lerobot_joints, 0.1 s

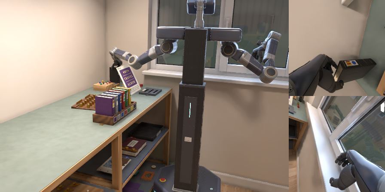R joints 99 63 -43 107 99 -104 -37, 323 -414 291, 14 0 -99, 78 62 11, 50, tips 15 14 124, 21 79 125, 4 79 125, -13 80 122, -27 82 109. L joints 79 66 -36 37 72 -59 -106, 445 781 147, 28 58 -77, -90 43 -1, 26, tips 15 -18 124, 15 -75 125, 6 -43 74, -10 -40 66, -22 -39 60. Torso joints 631. Base. Camera -1854 -176 590, 92 27 -28, 28 -96 2
{"right_j1.pos": 99.1, "right_j2.pos": 63.1, "right_j3.pos": -42.5, "right_j4.pos": 106.5, "right_j5.pos": 99.4, "right_j6.pos": -104.3, "right_j7.pos": -36.9, "right_grip.pos": 52, "right_thumb_x.pos": 14.5, "right_thumb_y.pos": 14.4, "right_thumb_z.pos": 124.0, "right_index_x.pos": 20.9, "right_index_y.pos": 78.9, "right_index_z.pos": 125.3, "right_middle_x.pos": 4.3, "right_middle_y.pos": 79.4, "right_middle_z.pos": 125.0, "right_ring_x.pos": -12.7, "right_ring_y.pos": 80.4, "right_ring_z.pos": 121.5, "right_little_x.pos": -27.2, "right_little_y.pos": 82.0, "right_little_z.pos": 109.2, "left_j1.pos": 78.7, "left_j2.pos": 65.9, "left_j3.pos": -36.3, "left_j4.pos": 37.0, "left_j5.pos": 71.8, "left_j6.pos": -59.3, "left_j7.pos": -105.7, "left_grip.pos": 27, "left_thumb_x.pos": 14.7, "left_thumb_y.pos": -18.4, "left_thumb_z.pos": 124.2, "left_index_x.pos": 15.1, "left_index_y.pos": -75.3, "left_index_z.pos": 125.3, "left_middle_x.pos": 6.4, "left_middle_y.pos": -43.4, "left_middle_z.pos": 74.3, "left_ring_x.pos": -10.0, "left_ring_y.pos": -40.3, "left_ring_z.pos": 65.9, "left_little_x.pos": -21.6, "left_little_y.pos": -39.1, "left_little_z.pos": 59.6, "t1.pos": 630.7, "forward.pos": 0.0, "left.pos": 0.0, "turn_left.pos": 0.0}

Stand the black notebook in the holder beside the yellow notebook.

{"right_j1.pos": 99.1, "right_j2.pos": 63.1, "right_j3.pos": -42.5, "right_j4.pos": 106.5, "right_j5.pos": 99.3, "right_j6.pos": -104.3, "right_j7.pos": -36.9, "right_grip.pos": 52, "right_thumb_x.pos": 14.7, "right_thumb_y.pos": 14.1, "right_thumb_z.pos": 124.0, "right_index_x.pos": 20.8, "right_index_y.pos": 79.6, "right_index_z.pos": 125.0, "right_middle_x.pos": 4.3, "right_middle_y.pos": 79.4, "right_middle_z.pos": 124.8, "right_ring_x.pos": -12.8, "right_ring_y.pos": 80.2, "right_ring_z.pos": 121.5, "right_little_x.pos": -27.3, "right_little_y.pos": 82.4, "right_little_z.pos": 108.8, "left_j1.pos": 78.4, "left_j2.pos": 65.3, "left_j3.pos": -36.0, "left_j4.pos": 35.9, "left_j5.pos": 72.0, "left_j6.pos": -58.5, "left_j7.pos": -107.1, "left_grip.pos": 27, "left_thumb_x.pos": 14.6, "left_thumb_y.pos": -18.6, "left_thumb_z.pos": 124.2, "left_index_x.pos": 15.0, "left_index_y.pos": -75.7, "left_index_z.pos": 125.2, "left_middle_x.pos": 6.6, "left_middle_y.pos": -43.2, "left_middle_z.pos": 73.6, "left_ring_x.pos": -10.1, "left_ring_y.pos": -40.4, "left_ring_z.pos": 65.8, "left_little_x.pos": -21.6, "left_little_y.pos": -39.2, "left_little_z.pos": 59.2, "t1.pos": 630.7, "forward.pos": 0.0, "left.pos": 0.0, "turn_left.pos": 0.0}
